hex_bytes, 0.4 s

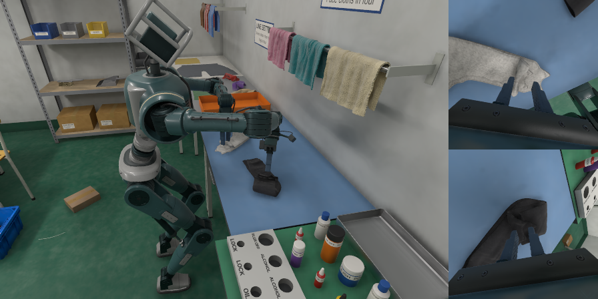R 179 617 866, -12 83 -54, -17 -55 -82, 22. L 6 628 1121, 0 100 0, -55 0 -83, 37. Base. Camera 1472, 0 52 86, 100 0 0

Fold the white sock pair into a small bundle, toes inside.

7417096A29E18A2688CD5800800800800800800AA2800800800
